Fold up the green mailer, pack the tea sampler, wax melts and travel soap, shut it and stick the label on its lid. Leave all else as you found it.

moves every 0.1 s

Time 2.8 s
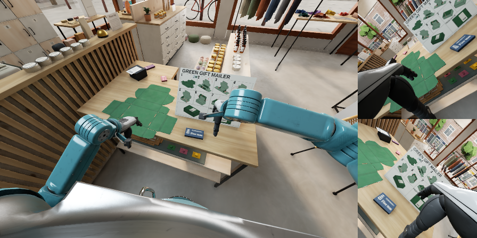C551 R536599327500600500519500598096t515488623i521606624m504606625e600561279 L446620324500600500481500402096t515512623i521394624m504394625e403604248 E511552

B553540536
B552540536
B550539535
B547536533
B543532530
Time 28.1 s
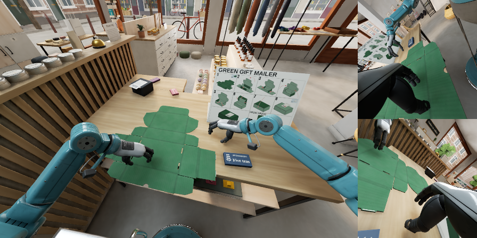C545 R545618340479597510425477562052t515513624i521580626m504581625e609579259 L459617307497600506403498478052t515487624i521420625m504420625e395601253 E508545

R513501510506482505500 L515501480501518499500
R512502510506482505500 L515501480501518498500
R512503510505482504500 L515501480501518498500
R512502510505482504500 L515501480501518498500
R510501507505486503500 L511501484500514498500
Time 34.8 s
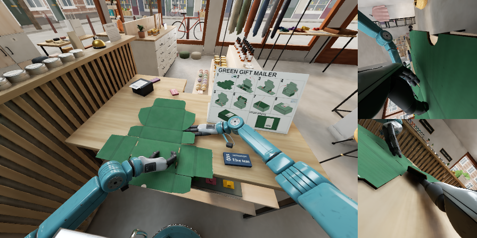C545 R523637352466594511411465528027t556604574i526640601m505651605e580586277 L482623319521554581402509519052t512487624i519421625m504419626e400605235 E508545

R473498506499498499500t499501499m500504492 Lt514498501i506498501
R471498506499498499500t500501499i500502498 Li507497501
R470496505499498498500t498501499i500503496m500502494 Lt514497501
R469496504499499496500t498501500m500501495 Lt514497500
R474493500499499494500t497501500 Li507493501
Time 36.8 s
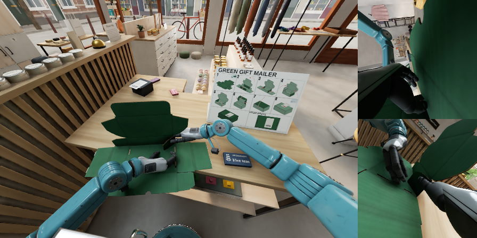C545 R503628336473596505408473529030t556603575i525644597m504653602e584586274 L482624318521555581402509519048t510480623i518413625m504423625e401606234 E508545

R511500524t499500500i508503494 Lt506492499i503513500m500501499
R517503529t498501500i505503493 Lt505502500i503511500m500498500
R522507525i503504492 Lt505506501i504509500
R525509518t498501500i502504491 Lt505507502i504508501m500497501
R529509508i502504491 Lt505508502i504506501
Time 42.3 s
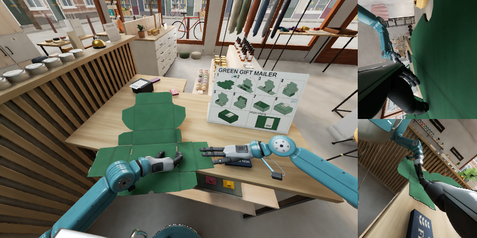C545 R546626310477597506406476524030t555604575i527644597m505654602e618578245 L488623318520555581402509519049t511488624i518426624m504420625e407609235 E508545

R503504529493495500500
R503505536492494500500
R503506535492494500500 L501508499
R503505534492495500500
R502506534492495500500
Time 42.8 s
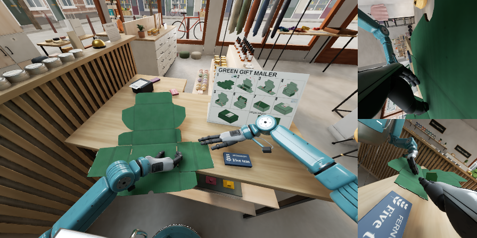C545 R547628328476596489404478518030t555604575i527644597m505654602e605580263 L488623318520556581402508519049t511487624i519426624m504420625e407609235 E508545

R502508529493496500500 L502507499
R502512522495497499500
R502515512
R501516504 L501506499
R502511497500500500500
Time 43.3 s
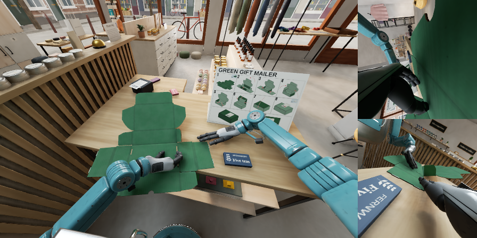C545 R548634335477596482403480515030t555604575i527644597m505654601e592579275 L488623318520556581402508519049t512487624i519426624m504420625e408609235 E508545

R501505493
R501502491 L501506499
R501502492m500498502
R503501493 L502505499498502501500
R504501494500501499500 L502505500498503501500
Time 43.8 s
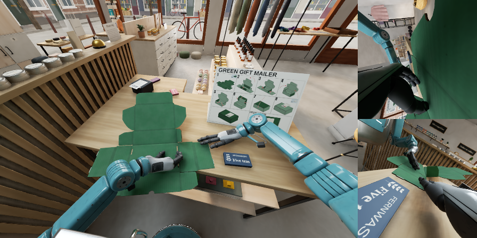C545 R549635331477596482403479515030t555604575i527644597m504655600e595581272 L489623318521556580402508520049t512486624i519425624m504420625e407609236 E508545

R505501493500502499500m500498503e511499492 L502506500498505501500
R505501492500502500500e512499491 L502506500498506501500
R506501490499502500500m500497504 L502506500498507501500
R507502489499502500500m500498503 L502506501498508501500
R506502488500502500500m501498502 L502506501498509501500
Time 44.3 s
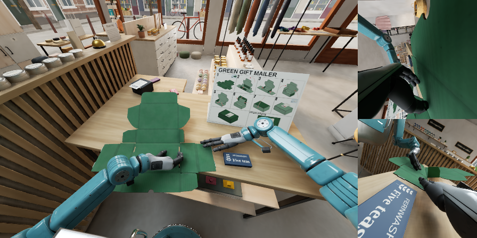C545 R551635326476595483404479519031t555604575i527644597m503656600e601581266 L490623319530556577405508531048t512485624i519423624m504420625e402606242 E508545

R506501488500503500500 L501506501498509501500
R506501488m502496505 L501506500499508502500
R506502488500502499500m503496504 L502506500499508502500
R505502488499502499500m503497502 L502506501498508501500
R504502489499501499500m504496503 L501506501498507501500
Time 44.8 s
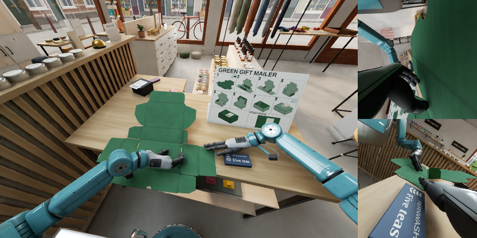C545 R554634320474595484405479525030t555604575i527644597m503653602e607582259 L491623319540556573410508543049t512485624i519422625m504420625e397602251 E508545

R503502491499501499500m504497502 L501505501498506502500
R503502492m504498501 L501505500498505502500
R502503494m504498501
Rm504498500
Rm504499499
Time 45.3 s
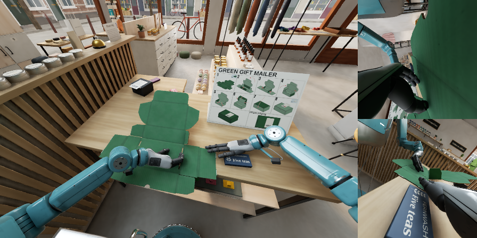C545 R555634318474595485406479526030t555604575i527644597m503654601e610581255 L492623319544556570413508548049t512485624i520422625m504420625e396600254 E508545

Rm504499498
R500501500500499499500m504498500 L499506500
Rm504498500
Rm504498501
R499494500m503498502 L498499500498500502500e502502500
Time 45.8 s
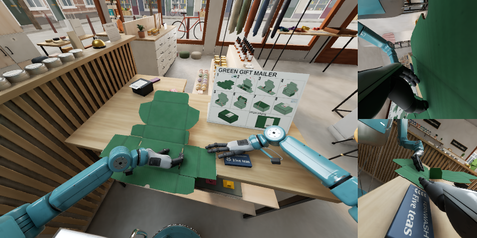C545 R555635318475596484406479526030t555604575i527644597m505654598e610581255 L492623319544556570413508548049t512484624i520421625m504420625e395600255 E508545

R498482499m503498503 L496486501496499503500e502500504
R493478490503499500500m500498504 L493480503492496504500
R483485474507499501500m498500502 L488484505488494505500t501502500i500501500
R475494460509499501500m497499503 L484494506485492506500
R472497456509500502500 L483498507484492506500t500501500
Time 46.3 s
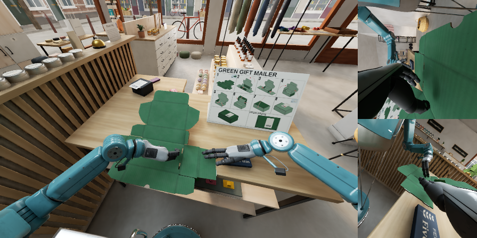C545 R547627306475597494405477523029t555604575i527644597m505652603e616579247 L485617321532572561408509538051t515487624i521420625m504420625e396599259 E508545

R472498456509500502500m499500501e515494470 L483498508484492506500
R472498456509499502500m499502499 L484499508483492506500
R478498465508499501500 L484500508483492506500
R488499482 L483499508484492506500
L483499508484491506500
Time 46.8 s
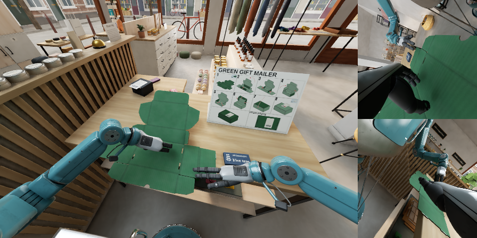C545 R537627290474596506406473519030t555604575i527644597m504654602e621577235 L476617324516590540403507522052t515487624i521420625m504420625e396596267 E508545

L484500508484492506500
L484501509484492507500
L483502509484492507500
L486506507485493505500
L492513505489496503500
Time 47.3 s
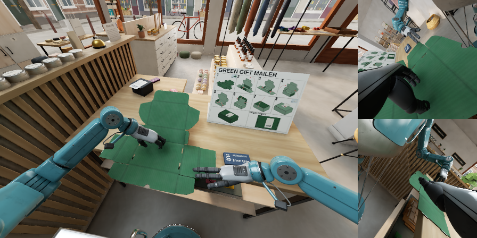C545 R537627290473596505406473519030t555604575i527644597m504654602e621577235 L468619327502599517400501508052t515487624i521420625m504420625e397592275 E508545

L496518504493498502500
L499519503495499501500
L499516501
L499516501i500499501
L498516501
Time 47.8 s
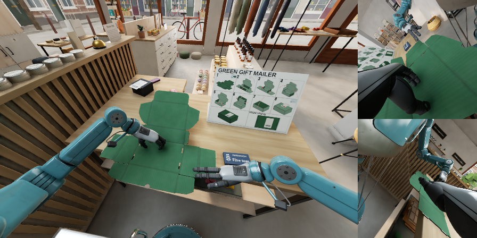C545 R537627291473596505406473519030t555604575i527644597m504654602e621577236 L467622329501600509400501506052t515488624i521421625m504420625e399592277 E508545

Li500498501
Lt500498501
Li499497501
hold
R500499502 Lt500498500
R499499502 Li499496501
Lt500498500
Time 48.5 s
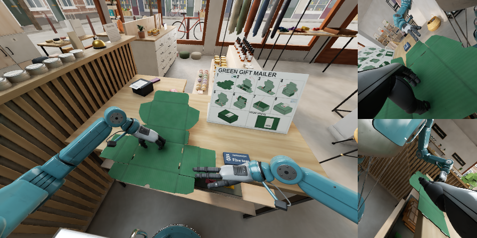C545 R536626291473596505406473519030t555604575i527644597m504654602e621577236 L467622329501600509400501506052t515487624i521421625m504420625e399592277 E508545

Lt500497500
Li500496501
Lt500497501
R498501500 Li500495501
R485504487500500502500
R471508473500500503500
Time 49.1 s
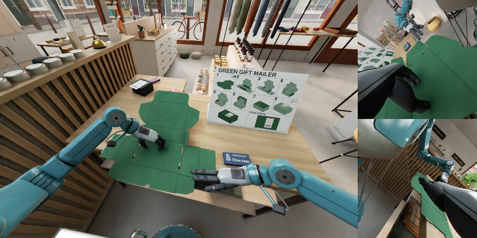C545 R534627289472596505406472519030t555604575i527644597m504654602e621578235 L467622329501600509400501506051t515487625i521421626m504420625e399592277 E508545

R464512466501500504500
R464515467501500505500 Li499495500
R465519470501500508500 Lt500498500
R466523475501500510500 Li499494500
R471530484502500509500
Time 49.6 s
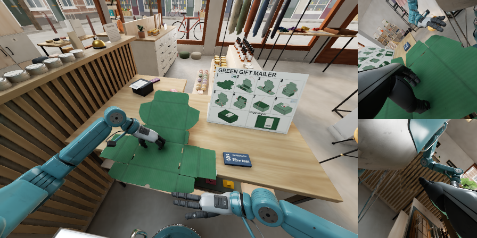C545 R513637271460591508411459518030t555604575i527644597m504654602e615588229 L467622329501600509400500506051t515486625i521420625m504420625e399592277 E508545

R478534495502500507500 Lt500498499
R488529511501500505500
R496519523500500503500
R500503525 Lt500498500
R501490520499500499500m500501499
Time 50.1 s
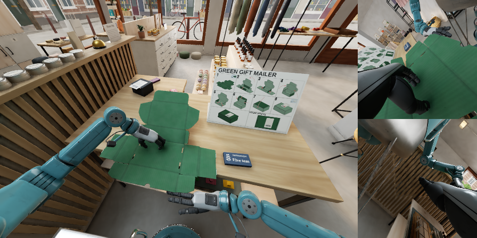C545 R508647276454588509413453517030t555604575i527644597m505653602e608595232 L467622329502600509400501506052t515487624i521420625m504420625e399592277 E508545

R501480514499501497500 Li500494500
R500475508499500495500m499501499
R501473506499500495500 Lt500498501
R502473508498500494500m499502497
R503474510498500494500 Li500494501
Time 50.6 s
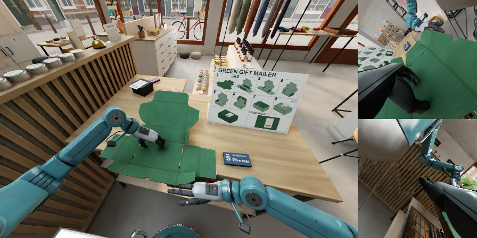C545 R510636281462592507410461518028t555604575i527644597m504651605e610592237 L467622329501600509400500506051t515486624i521419625m504420625e399592277 E508545

R504475514499500494500
R504477517499500494500
R504479519499500494500m499506492 Li501495501
R505483522499501495500m498506491
R505489525499501496500m498506490
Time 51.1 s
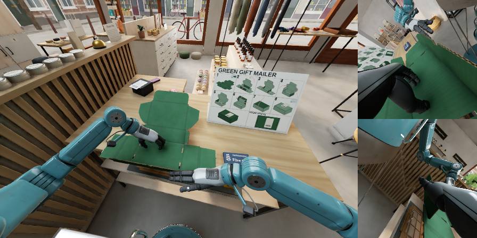C545 R513625289473596506406473519028t555604575i527644597m506650606e609589246 L467622329501600509400501506051t515486624i521420625m504420625e399592277 E508545

R505496527m497506490 Lt500499501
R505502528m497505491
R505508527m496503493 Lt499500500
R505511525m494503493 Li500495501
R504509517m494502496
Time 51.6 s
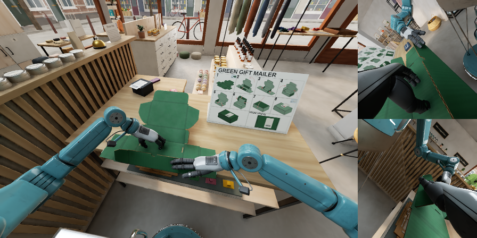C545 R515627301474596505405474517030t555604575i527644597m510655595e607588252 L467622329502600509400501505052t515486624i521419626m504420625e399592277 E508545

R502503508m492502498
R499495494m492501500
R498490483m492501501
R500491476m491500502
R504496473m493500502
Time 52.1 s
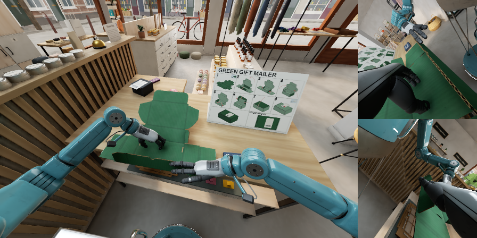C545 R515624293474596506405474518031t555604575i527644597m502657596e609587249 L467622329502600509400501505052t515487624i521419626m504420625e399592277 E508545

R511503474499501502500m495499502
R516509477499501503500m498499503
R520512480499501503500m498499502 Li501496500
R522513481499501501500
R526514484499502496500m503497504 Lt500500501
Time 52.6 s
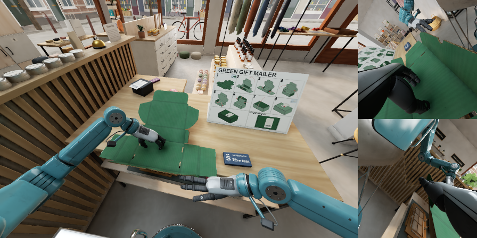C545 R524629281472596506406471520031t555604575i527644597m498656599e618582236 L467622329502600509400501505052t515487624i521419625m504420625e399592277 E508545

R527513488498503491500m505498503
R518509494498502493500m505498503
R507504499m503499501
Li500496500
hold
R500500502
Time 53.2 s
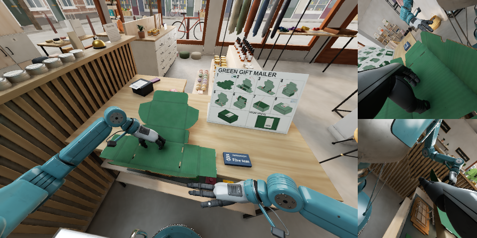C545 R531632278479598505405479523029t555604575i527644597m504653602e621578231 L467622329501600509400500505052t515486625i521419625m504420625e399592277 E508545

R502500509 Lt500501500i500497500
R505499521500499499500
R505496528
R504491528499499500500
R500489525
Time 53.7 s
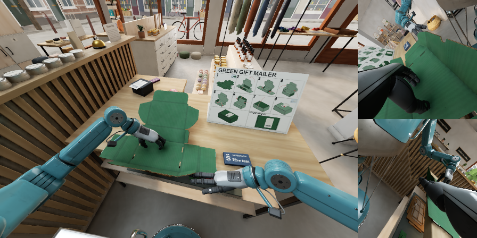C545 R533629288480598504405479521029t555604575i527644597m505653602e620579237 L467622329501600510400500505052t515487624i521419625m504420625e399592277 E508545

R493489524 Li501497501
R487490522500500500500
R483492521500499500500m498501499e488505523
R480494519500497500500 Li500497501
R478496517500495500500
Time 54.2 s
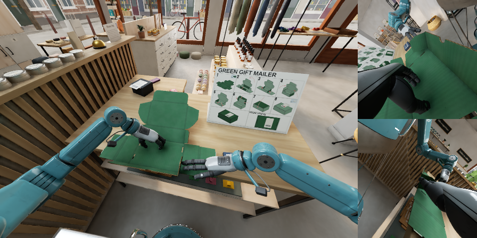C545 R525624298480598503404479518029t555604575i527644597m505652603e614581248 L467622329501600509400501505052t515487624i521420625m504420625e399592277 E508545

R477499514500493500500m498502498
R477501514500491500500 Li500497501
R477504513500488500500m499502498
R477506511500485500500
R488505506i500500499m501500500
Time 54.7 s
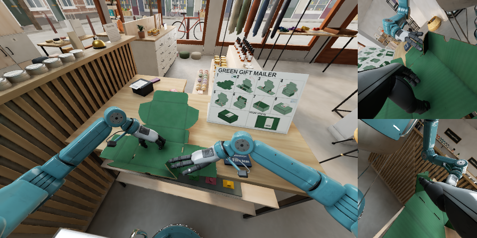C545 R514625304479598499402479498030t555604575i526644597m503654601e602585261 L467622329502600509400501506052t515487624i521420626m504420625e399592277 E508545

R506500500500502500500
R520497494500512500500m501499501
R525497490500515500500i501499501
R526499488500514500500i500500501
R527500488500511500500
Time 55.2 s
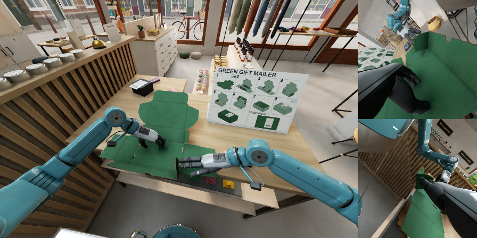C545 R525624299479598504404479517030t555604575i527644596m504653602e611583252 L467622329502600509400501506052t515487624i521420626m504420625e399592277 E508545

R529501489499507500500
R530502490 Lt500499499i501497500
R524502494 Lt500499500
R512502498
hold
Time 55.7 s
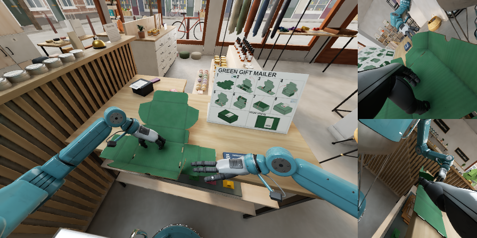C545 R535625295479598504405479521030t555604575i527644597m504653602e619577241 L467622329502600509400501505052t515487624i521419625m504420625e399592277 E508545

hold
hold
hold
R502508481500506500500
R504515462501512502500 Li500498501
R500522458502512507500
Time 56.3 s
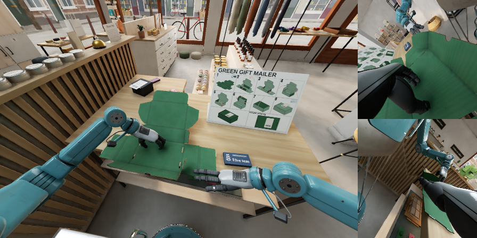C545 R536628285478597508408477531030t555604575i526644597m504653602e622575234 L467622329502600509400501505052t515487624i521420625m504420625e399592277 E508545

R495528468504510511500
R492533480504508512500
R492533491504505511500
R495528506503503507500e493512505
R498521517e492512511
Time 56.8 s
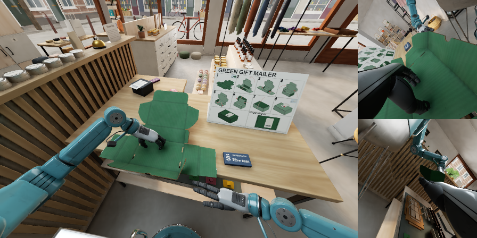C545 R532643280463591517417459538030t555604575i526644597m504653602e622578224 L467622329502600509400501505052t515487624i521420626m504420625e399592277 E508545

R500509523 Lt500498501
R502498523
R502486516499500498500
R500477509499500497500
R498473507498499496500
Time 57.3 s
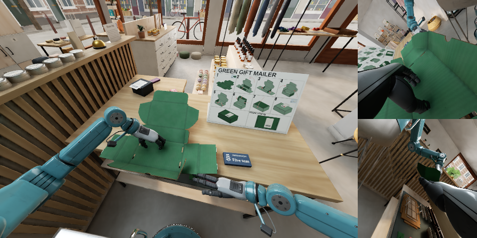C545 R533638287466593516416462538029t555604575i526644597m505652604e622578230 L467622329501600509400501505052t515487625i521420626m504420625e399592277 E508545

R497473509498498496500
R496475514498497495500m499502497
R494478517497496495500m499503497 Li500498500
R491479519497495495500m498504496
R488481520498494495500i498501499m498504495 Lt501499500
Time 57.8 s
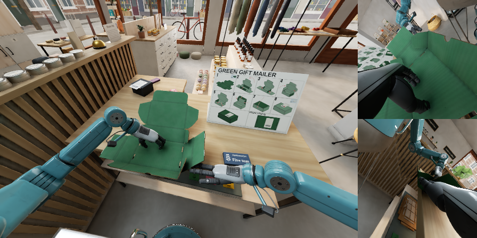C545 R530626294474596510410472533028t555604575i528644597m505651605e621577238 L467622329501600510400500505052t515487625i521419625m504420625e399592277 E508545

R483485518498494496500i498500500m498504495 Li501498500
R478490514498495497500m498505494
R475497510499497499500
R477503506m499505494
R494503499500499502500 Lt500499500
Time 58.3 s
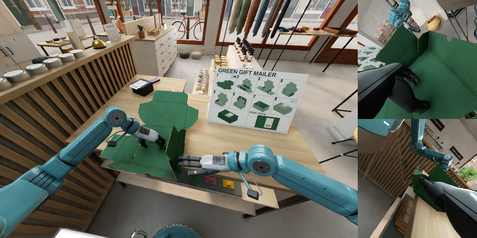C545 R521623299477597507407476528029t555604575i527644597m503653602e613581250 L467622329501600510400500505052t515487624i521419625m504420625e399592277 E508545

R513502491501499503500m500504495
R521505481501496506500m501503497 Li501499501
R517509473502494509500m502501499
R509508469502492511500
R502501470502491511500m502498502 L497514499
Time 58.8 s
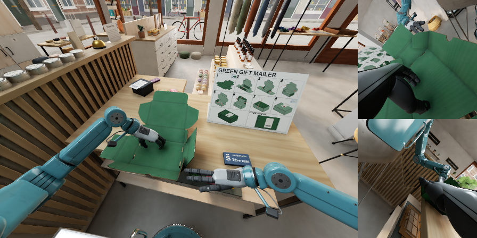C545 R527625286462592507410461518031t555604575i527644597m504657598e621577237 L467622329501600510400501505052t515487624i521419625m504420625e399592277 E508545

R492484486501491508500m501498503 L489502500498499501500
R482470504500493504500m500497503 L478489501496496501500
R474466516499496499500 L466482501497493499500i500502500e480491491
R471468520499499495500 L459481500499490498500t500501500i499502500
R468474525498503491500 L455488499499488497500
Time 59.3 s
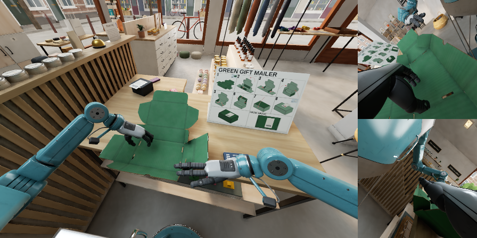C545 R518611288459591504409459510029t555604575i527644597m504653602e618577245 L455616328502600505400502496051t515486624i521418626m504420625e391588273 E508545

R465478529497506488500 L452493499499486496500
R464480531497507486500e462494558 L451495499499486496500
R465480530497507486500 L451495499500486496500
R465481530498507487500 L451496499500486496500e481488469
R465481531498508487500 L451496498499486496500e486491471
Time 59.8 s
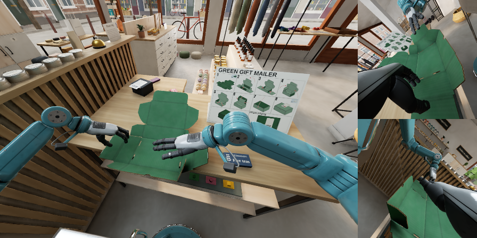C545 R499600306485599502404485524030t555604575i527644597m504653602e597574274 L427613328509599506406510468051t515486624i521419626m504420625e377581257 E508545

R464481531497508486500 L451496498499486496500e489493474
R467482528497507487500 L454496499500487496500
R479489517499504492500 L470498499500492498500
R493495506
hold
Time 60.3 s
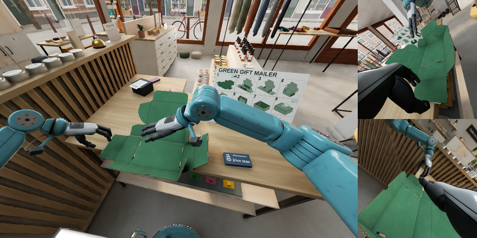C545 R488594315500600499405500532030t555604575i527644597m504653602e578564289 L412611328512599507412514455051t515486624i521419626m504420625e374579247 E508545

R501501500 L501500500
hold
hold
hold
R501501499
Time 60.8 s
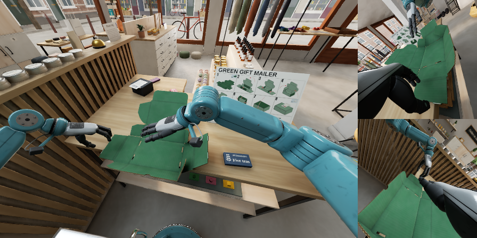C545 R488594315500600500405500532030t555604575i527644597m504653602e578565289 L412611328512599507412514455051t515486624i521419626m504420625e374579247 E508545

hold
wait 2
Rt504498501i500498502m500500501
Rt519481511i498490510m500494507
Rt522452530i497482517m500480516
Rt500424544i496474521m500463521
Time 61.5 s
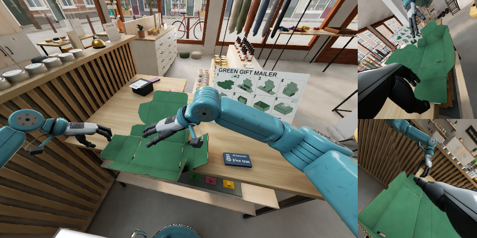C545 R488594315500600500405500532038t572587585i525635606m504646609e578565289 L412611328512599507412514455051t515486624i521419626m504420625e374579248 E508545

Rt457409540i496473517m500464515
Rt445427523i497479511m500476508
Rt455460506m500487502
Rt480480497
Rt489491497
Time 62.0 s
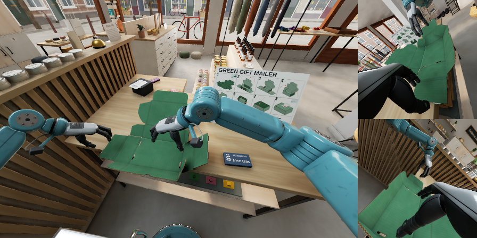C545 R488594315500600500405500532096t523495625i521607624m504608625e578565289 L412611328512599507412514455051t515486624i521419626m504420625e374579248 E508545

hold
Rt496498499 Lt502499500i500498500m500499500
Lt524487500i501486499m500491502
Lt548464489i503462491m500472502
Lt551443472i504451481m500450494
